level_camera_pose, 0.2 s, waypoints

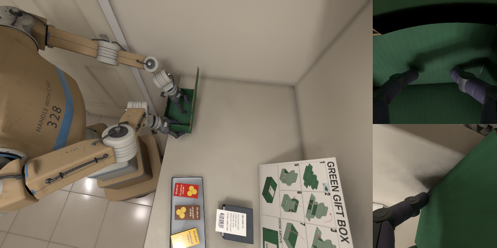R -53 813 331, 74 67 2, -15 13 98, 6, tips 0 -14 144, 0 8 143. L -32 811 474, 43 90 -8, 19 0 98, 42, tips 0 28 146, 0 -30 147. Base. Camera 1670, -4 91 41, 100 4 0
R487703333574567502485513598006t500500500i500500500 L492703368543590492519500598042t500500500i500500500 B500500500

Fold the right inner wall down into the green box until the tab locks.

R486708332578563499488516598000t500507498i500493497 L491705369542591493519498598047t500501500i500496502
